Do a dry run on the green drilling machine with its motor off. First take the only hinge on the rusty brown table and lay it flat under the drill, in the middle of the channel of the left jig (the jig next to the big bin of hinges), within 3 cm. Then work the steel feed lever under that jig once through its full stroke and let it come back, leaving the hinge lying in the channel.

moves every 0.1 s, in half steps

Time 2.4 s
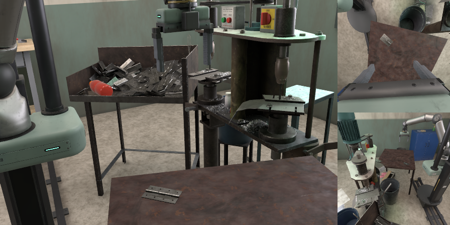C520 R506539429500600500591500541110e419464444

hold
B495500500
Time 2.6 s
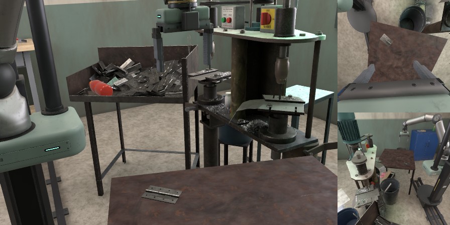C520 R506539429500600500591500541110e419464444

B483500500
B467500500
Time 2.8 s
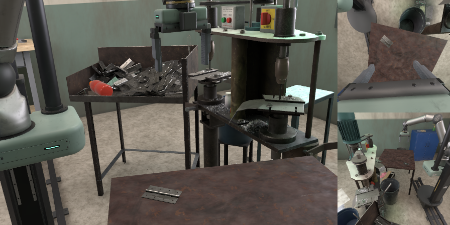C520 R504539433500600500591500541110e417464447

B455500500
B449500499
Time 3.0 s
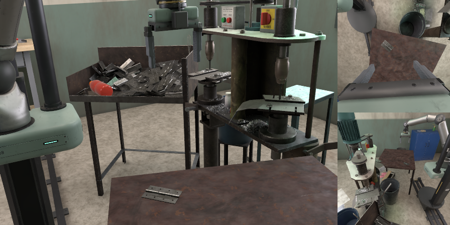C520 R500539443500600500591500541110e413464456

B449500499
B455500500
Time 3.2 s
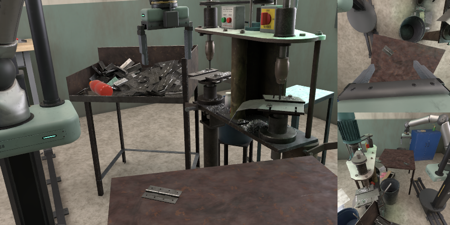C520 R495539454500600500591500541110e409464466

B467501500
B483501500
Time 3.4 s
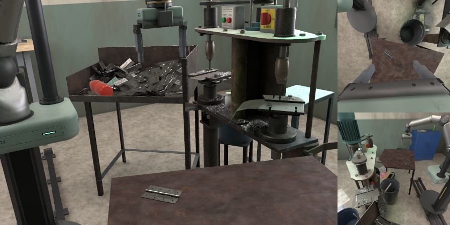C520 R493539460500600500591500541110e405464474

hold
hold
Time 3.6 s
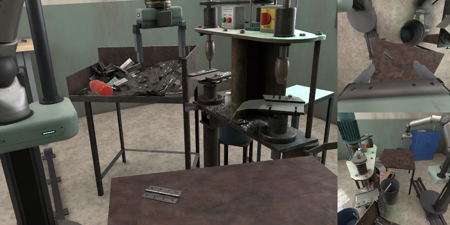C520 R493539460500600500591500541110e405464475

hold
hold
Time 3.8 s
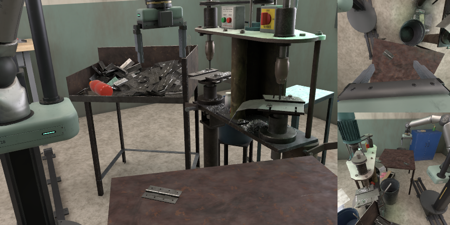C520 R493539459500600500591500541110e405464475

hold
R500504500500500500496
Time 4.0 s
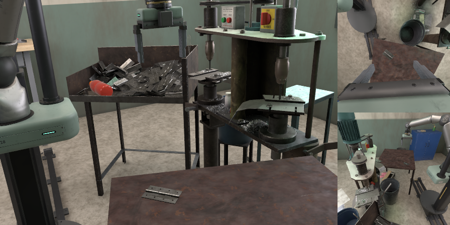C520 R493539459500600500591500541110e405464475

R495518495497494497500
R491538489493490494491
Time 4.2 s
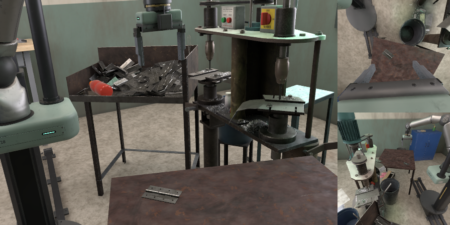C520 R492542459502600498590499544098e405464475

R486562484489484489500
R483582479485478485491
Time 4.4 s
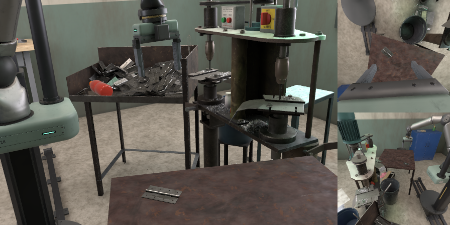C520 R491550457507600494587497550089e403463475

R480590476484474483500
R480592476482474482491
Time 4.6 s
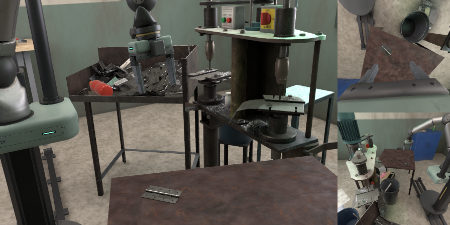C520 R488560454514598489581495559080e401462475

R480592476482474482500
R482592476484474483491
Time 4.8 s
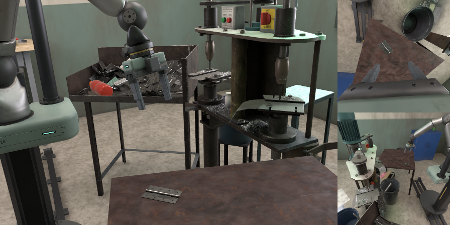C520 R486570451522596484574494567071e400462475

R480594476484474483500
R481592478482476482491
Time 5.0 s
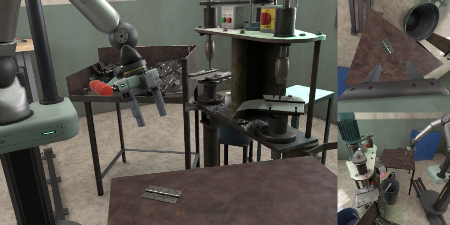C520 R484581448530594481567494574062e402463474

R483586481484476483500
R484582483486476484492
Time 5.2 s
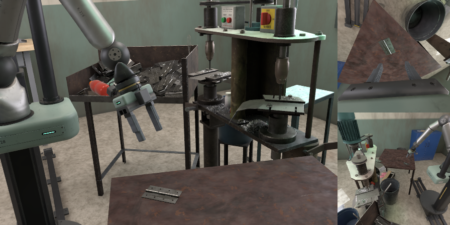C520 R482591446538590479559494580054e407465475

R482586482486476484500
R482588482484476483493e597560569
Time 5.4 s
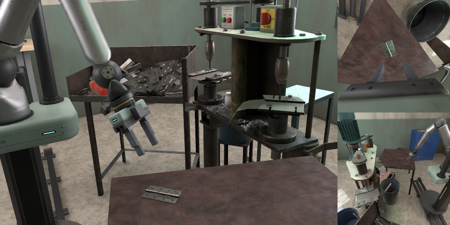C520 R480601445545587479551495586047e415469482

R485578479483478485500e592570551
R486568477485480485500
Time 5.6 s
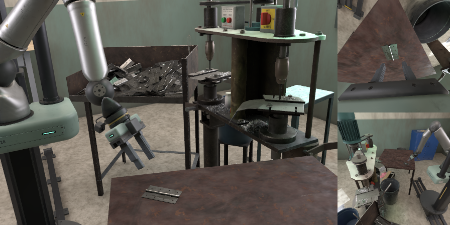C520 R478609442552583478543498590047e425477488

R489550487489486489500
R494530492491492493500
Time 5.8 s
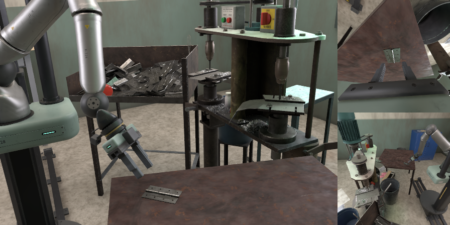C520 R477614440556580477539499592047e432484490

R497516497497496497500
R499508498499498498500
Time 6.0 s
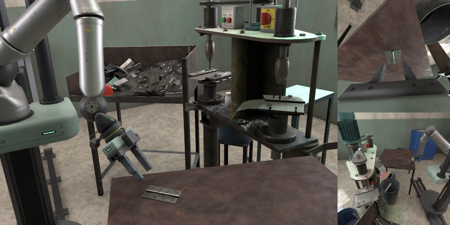C520 R477615440557579477537500593047e434486490

hold
hold
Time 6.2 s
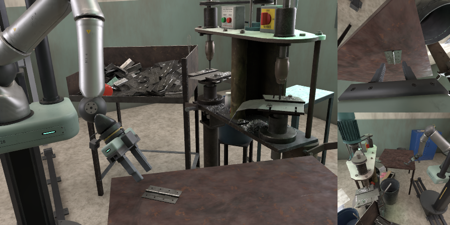C520 R477615440557579477537500593047e435487490

R500500500
hold
R502502501500500500492
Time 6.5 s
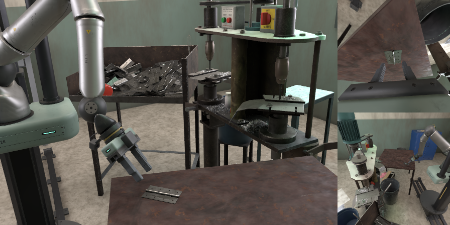C520 R477615440557579477537500593047e435487490

R507510498
R514522496500500500485
